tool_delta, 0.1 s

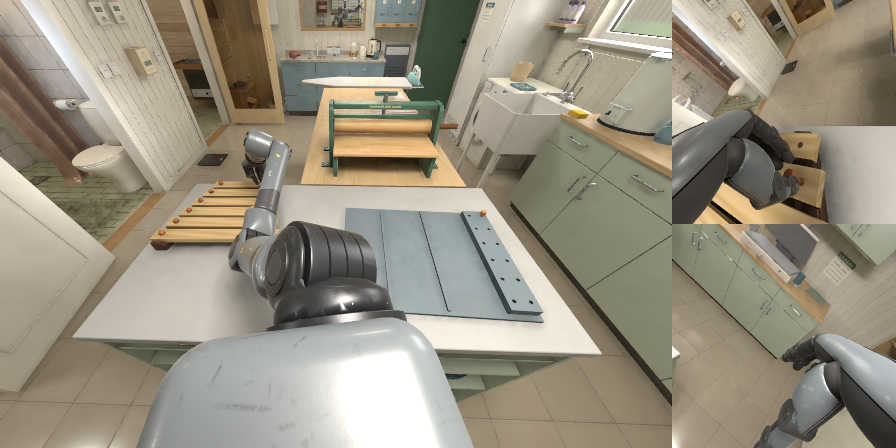R 540 249 -85, 0 100 0, 99 0 12, 96, tips 17 -13 122, 29 106 123, 6 107 125, -18 107 121. L -287 491 725, 0 100 0, 67 0 -74, 16, tips 17 -30 123, 25 -62 124, 6 -64 125, -13 -41 61. Base. Head 83 45. Camera 586, 0 70 71, 100 0 0

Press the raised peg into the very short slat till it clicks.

R500500500t500500500i500500500 L501501493500500500492t500497501i500504500m500506500r500500505 B500500500
